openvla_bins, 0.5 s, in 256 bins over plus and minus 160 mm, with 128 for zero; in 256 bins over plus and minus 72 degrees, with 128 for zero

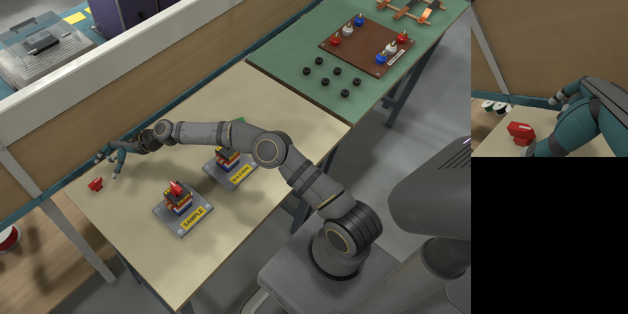R -379 30 1067, -55 83 8, -76 -53 36, 45, tips 13 0 105, 13 79 106, 5 37 62. Base. Camera 950, 1 -58 -82

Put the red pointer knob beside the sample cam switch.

109 158 133 129 128 127 78 128 139 128 128 115 128 128 128 128 128 128 128
